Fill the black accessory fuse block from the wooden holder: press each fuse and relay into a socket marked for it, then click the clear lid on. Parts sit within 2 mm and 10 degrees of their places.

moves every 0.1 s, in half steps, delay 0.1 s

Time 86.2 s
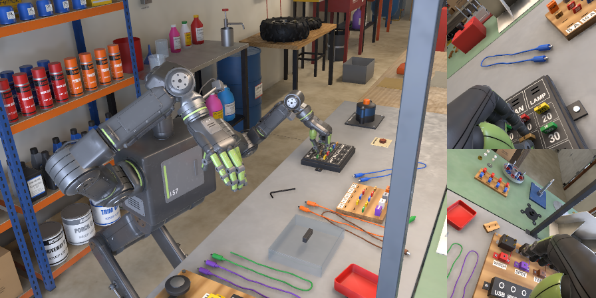C525 R492619468499600501572501431096t515488623i521606624m504606625r487607622l472604602e411606457 L581689632504600498409504542000t515463624i516441625m507455563r490457556l478458551e509694664

L499478496m500501503r500502502l500501501
L501462488t500502501i499500500m500503504r500501504l501502505
L506448475m500501506r500500504l500501504
L512450443t500501500i500499500r500501503l500501503
L519458412t500501500m500500504r500500502l500500502
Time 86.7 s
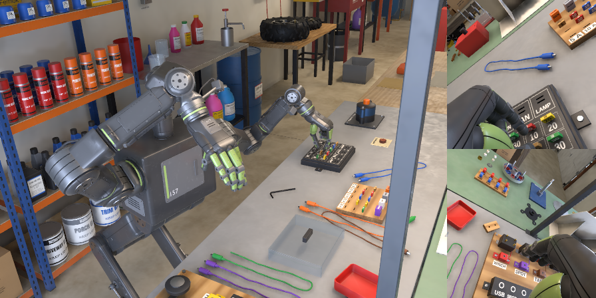C525 R492619468500600501572501431096t515488623i521606624m504606625r487607622l472604602e411606457 L582681628504600498409505542003t515466624i515440625m507458568r490458561l478460555e517687664

L523472395500502500500m500500502r500500502e551442500
L524484391m500500502r500500502l500500502
L524494391500502498500m500500502r500500502
L526496391499502498500m500500502r500500502l500500502
L524498391498504500500m500499502r500500502
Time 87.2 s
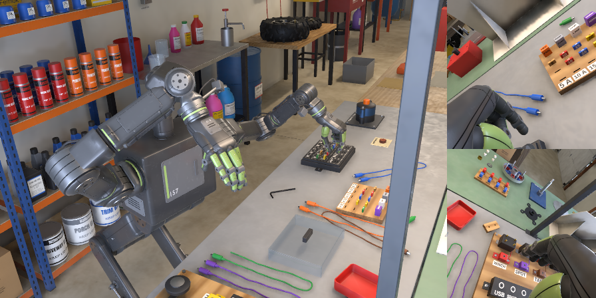C525 R492619468500600501572501431096t515488623i521606624m504606625r487607622l472604602e411606457 L588676600504600499410504544004t515467624i516439625m507457572r490459564l478460558e532671662

L524498391l501500501
L525500389r500501501
L524502391499502498500l501501501
L524510393r500501501
L522518398499502498500
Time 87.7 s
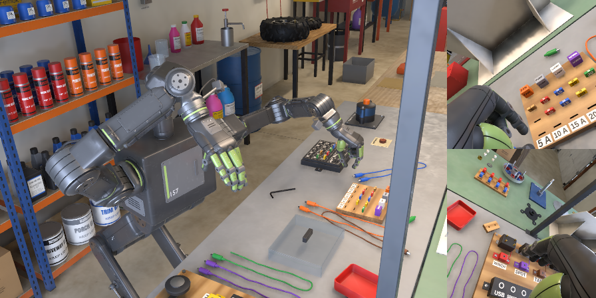C525 R492619468499600501572501431096t515488623i521606624m504606625r487607622l472604602e411606457 L595677571504600498411504546004t515467624i516439625m507456574r490459566l479461560e546647650

L517532420
L512540449498502500500e521480464
L506534477e513504480
L501520494e506510493
L498506500e500502500
